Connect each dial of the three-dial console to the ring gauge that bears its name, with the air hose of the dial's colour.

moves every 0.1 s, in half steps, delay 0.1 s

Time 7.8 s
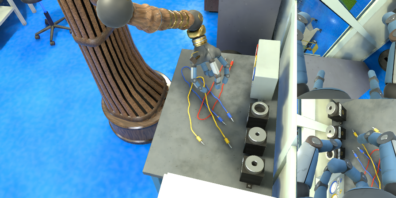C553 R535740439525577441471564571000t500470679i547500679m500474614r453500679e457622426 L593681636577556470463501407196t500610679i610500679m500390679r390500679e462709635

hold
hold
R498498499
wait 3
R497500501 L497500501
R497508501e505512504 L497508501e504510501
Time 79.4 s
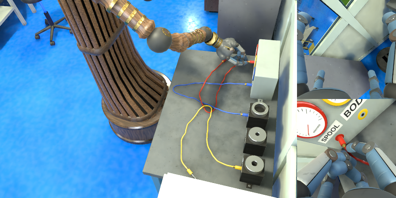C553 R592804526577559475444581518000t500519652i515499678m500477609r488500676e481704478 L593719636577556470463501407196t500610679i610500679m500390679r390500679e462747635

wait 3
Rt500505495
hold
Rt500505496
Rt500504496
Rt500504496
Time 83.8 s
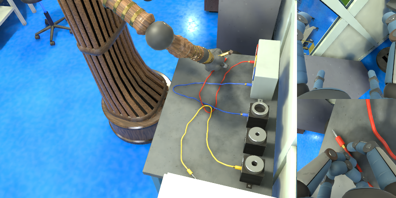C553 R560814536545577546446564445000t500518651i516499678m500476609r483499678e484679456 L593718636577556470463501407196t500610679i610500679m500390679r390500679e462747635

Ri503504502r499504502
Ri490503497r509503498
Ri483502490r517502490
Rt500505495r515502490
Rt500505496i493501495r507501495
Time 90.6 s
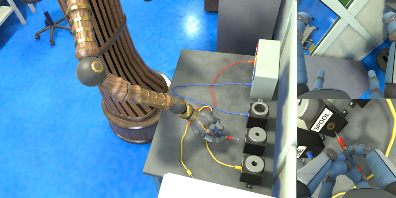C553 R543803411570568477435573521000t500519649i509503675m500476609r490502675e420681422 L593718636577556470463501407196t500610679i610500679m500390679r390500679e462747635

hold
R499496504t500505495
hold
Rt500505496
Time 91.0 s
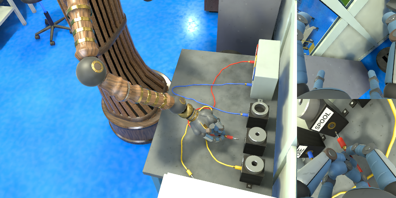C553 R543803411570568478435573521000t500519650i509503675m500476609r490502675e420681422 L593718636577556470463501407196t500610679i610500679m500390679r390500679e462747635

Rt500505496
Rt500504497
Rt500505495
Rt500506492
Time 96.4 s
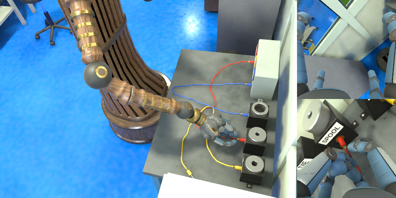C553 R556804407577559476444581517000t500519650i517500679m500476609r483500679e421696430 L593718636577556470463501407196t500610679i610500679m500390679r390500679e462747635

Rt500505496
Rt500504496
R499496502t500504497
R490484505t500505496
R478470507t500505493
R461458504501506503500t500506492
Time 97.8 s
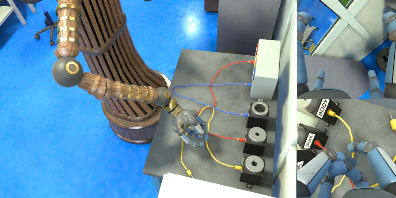C553 R517792400555570455446571545000t500519651i517500679m500476609r483500679e401675418 L592718636577556470463501407196t500610679i610500679m500390679r390500679e462747635

R407532477506532508500t500505495e458520511
R412534479504530508500t500506492e445544524
R421534484504528506500e449546527
R441524488503520503500
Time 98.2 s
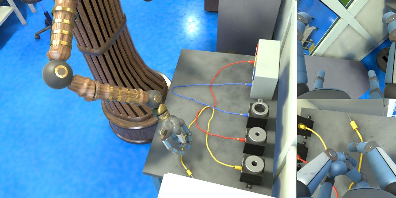C553 R495800394540575448455566560000t500519650i517500679m500476609r483500679e389679421 L593718636577556470463501407196t500610679i610500679m500390679r390500679e462747635

R463516492501512503500t500505494
R482508496501508503500
Rt500505495
hold
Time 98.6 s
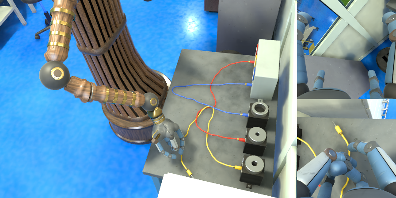C553 R488803392534577446459564565000t500519649i517500679m500476609r483500679e384683424 L593718636577556470463501407196t500610679i610500679m500390679r390500679e462747635

Rt500505496
R499498502t500504496
R508504490t500504496
R517512476
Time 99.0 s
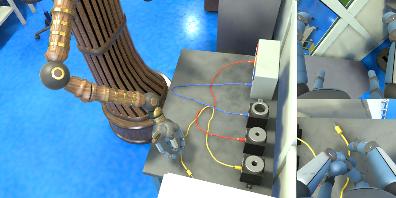C553 R488804392534577446459564565000t500519651i517500679m500476609r483500679e384683424 L592718636577556470463501407196t500610679i610500679m500390679r390500679e462747635

R526522462t500506492
R528528455
R522526465498502499500
R513524481t500505494
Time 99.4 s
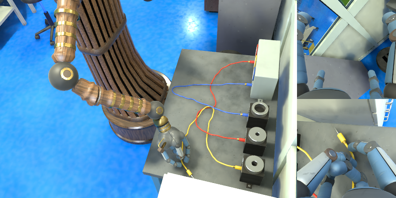C553 R494809383533577445459564565000t500519649i517500679m500476609r483500679e392685423 L593718636577556470463501407196t500610679i610500679m500390679r390500679e462747635

R504522493
R501516498t500505495
R499508502
Rt500505496
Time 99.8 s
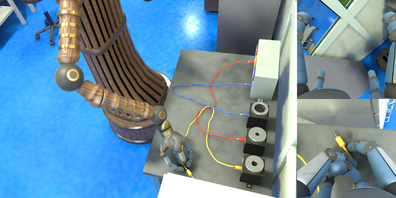C553 R496814381533576445460565565000t500519649i517499678m500476609r483499678e396689425 L592718636577556470463501407196t500610679i610500679m500390679r390500679e462747635

R499502502t500505496i501501501r499502501
Rt500504497i501502502r498503502
Ri491502499r509503498
Rt500506492i483502489r517502489
Rt500506492i484502490r516502490
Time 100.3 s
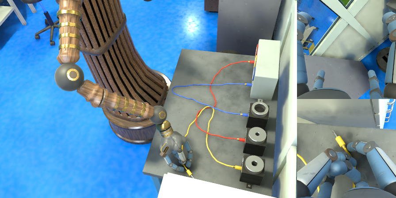C553 R496814381533576445460565565000t500518652i516499679m500476609r484499679e396689425 L592718636577556470463501407196t500610679i610500679m500390679r390500679e462747635

Ri493501494r507500494
Ri487501492r513501492
Ri486501491r514501491
Rt500505495
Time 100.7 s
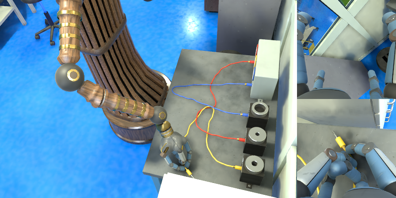C553 R496815380533576445460565565000t500519649i511499676m500476609r490500675e396689425 L593718636577556470463501407196t500610679i610500679m500390679r390500679e462747635

Ri485501490
Rt500505496
Ri484501490
Rt500504497
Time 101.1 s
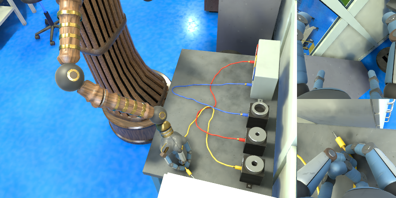C553 R496815381533576445460565565000t500519651i510499675m500476609r491500675e396689425 L593718636577556470463501407196t500610679i610500679m500390679r390500679e462747635

Rt500505496i484501489
Rt500505493r514501491
Rt500506492
Ri496501500r514500492
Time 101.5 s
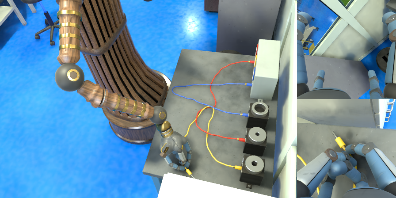C553 R496815381533576445460565565000t500519651i510500675m500476609r491500675e396689425 L593718636577556470463501407196t500610679i610500679m500390679r390500679e462747635

Rt500505494i496500501r516500489
Ri483500489
Rt500505495r516500489
Rr516501489
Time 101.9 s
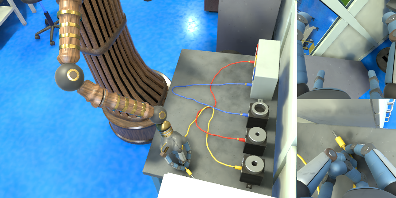C553 R495814381533576445460565565000t500519649i510499677m500476609r493499674e396689425 L593718636577556470463501407196t500610679i610500679m500390679r390500679e462747635

Rt500505496r516501488
Rt500504496
R499498502t500504497
Rt500505496r516501488
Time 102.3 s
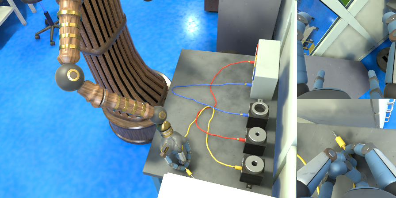C553 R496814381533576445460565565000t500519651i510499676m500476609r494499673e396689425 L593718636577556470463501407196t500610679i610500679m500390679r390500679e462747635

Rt500506493
Rt500506492
hold
hold
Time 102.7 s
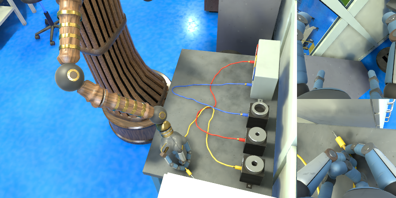C553 R496814381533576445460565565000t500519650i510499676m500476609r494499673e396689425 L593718636577556470463501407196t500610679i610500679m500390679r390500679e462747635

R499486502
R501472504t500505495
R504458512
R507450517t500504496
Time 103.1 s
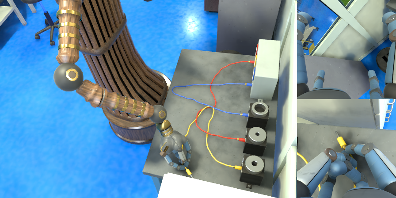C553 R496812381533576445460565565000t500519650i510500676m500476609r494500673e395687424 L593718636577556470463501407196t500610679i610500679m500390679r390500679e462747635

R507456517t500504496
R506468513t500504497
R504482508t500505496
Rt500506493
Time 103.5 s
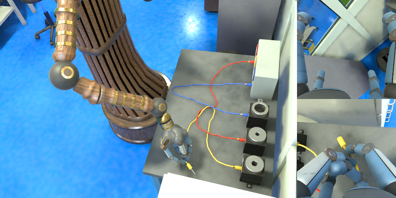C553 R497803384533576445460565565000t500518651i510500676m500476609r494500673e394682422 L593718636577556470463501407196t500610679i610500679m500390679r390500679e462747635

Rt500506492
hold
hold
hold
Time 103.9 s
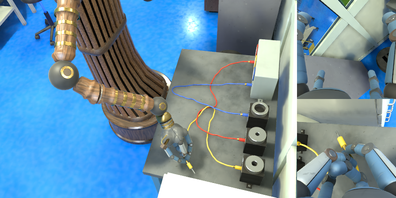C553 R498803384533576445460565565000t500519649i510500676m500476609r494500673e394682421 L593718636577556470463501407196t500610679i610500679m500390679r390500679e462747635

hold
Rt500505496
hold
Rt500504496
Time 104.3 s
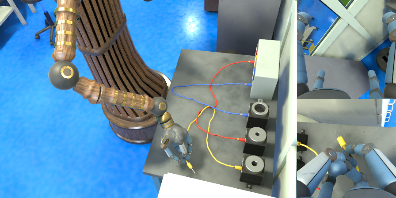C553 R497803384533576445460565565000t500519650i510500676m500476609r494500673e394682421 L593718636577556470463501407196t500610679i610500679m500390679r390500679e462747635

R503492510500498500500t500504496
R508480520499496497500t500505495
R516464535497494497500t500506493
R524450553495490496500t500506492
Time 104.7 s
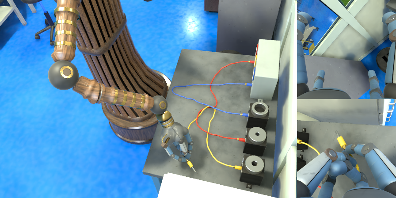C553 R499801386535576445459565564000t500518652i510500676m500476609r494500673e393681421 L593718636577556470463501407196t500610679i610500679m500390679r390500679e462747635

R531440563494488494500
R536436569494488494500e497492497
R537432572494488494500e503492497
R538432574494486494500t500505495e508488494
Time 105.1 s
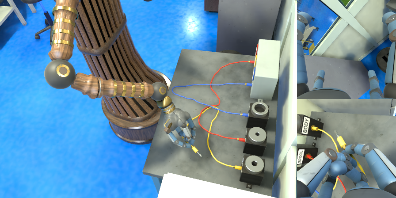C553 R505788399542572445457569558000t500519649i510500676m500476609r494500673e392678420 L593718636577556470463501407196t500610679i610500679m500390679r390500679e462747635

R538434574494486494500t500505496e515490494
R538436574493486496500e519490494
R539440577495486496500t500504496
R541446579496486494500t500504496
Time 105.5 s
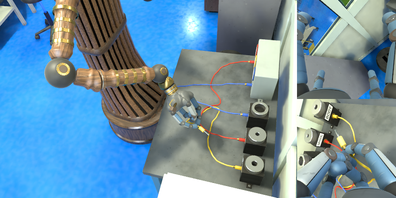C553 R514774415551568447454573550000t500519651i510500676m500476609r494500673e394675419 L593718636577556470463501407196t500610679i610500679m500390679r390500679e462747635

R543454584495486496500
R544464587495486496500t500506493
R546478589496486499500t500506492
R547490592498484499500
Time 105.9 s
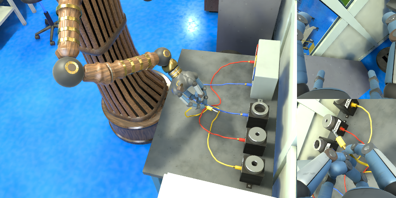C553 R525763434558565451451576542000t500519651i510500676m500476609r494500673e403675418 L593718636577556470463501407196t500610679i610500679m500390679r390500679e462747635

R547500592500484500500e563528515
R548510590499486502500
R546522589501486503500t500505495
R544534587503488503500
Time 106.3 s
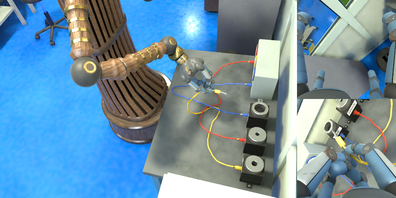C553 R536764454563565457446576536000t500519649i510500676m500476609r494500673e418681421 L593718636577556470463501407196t500610679i610500679m500390679r390500679e462747635

R541542584503488505500t500505496
R540546581503488505500t500504496
R541550579504488506500t500504497
R541550579504488506500t500505496e557536543
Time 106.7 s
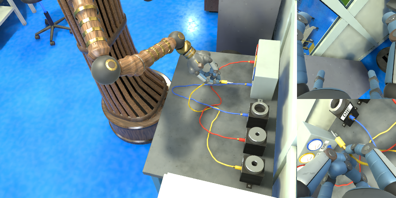C553 R546773473564568464440573532000t500519651i510500676m500476609r494500673e433688428 L593718636577556470463501407196t500610679i610500679m500390679r390500679e462747635

R539550577504488506500t500506493
R539552579504488506500t500506492
R539550579503488505500
R541550577503488505500
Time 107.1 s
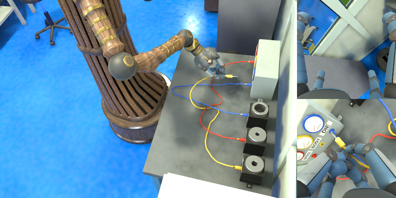C553 R556786490563572472434569528000t500519650i510500676m500476609r494500673e447696438 L593718636577556470463501407196t500610679i610500679m500390679r390500679e462747635

R539550577504488506500
R540550575505490504500t500505495
R541544554500492494500t500504496
R540534526495494484500
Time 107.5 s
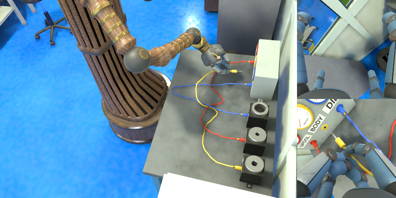C553 R565798508562575478429566524000t500519650i510500676m500476609r494500673e460702451 L593719636577556470463501407196t500610679i610500679m500390679r390500679e462747635

R532520506496496480500t500504496
R518510498498498482500t500505497
R508504494498500489500t500505496
Rt500506492
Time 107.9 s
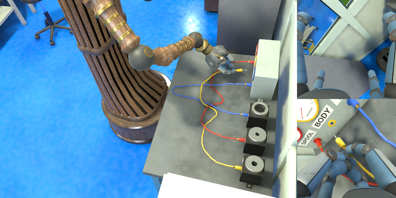C553 R573803511571567478436575520000t500518651i510500676m500476609r494500673e461708458 L593719636577556470463501407196t500610679i610500679m500390679r390500679e462747635

hold
hold
hold
hold
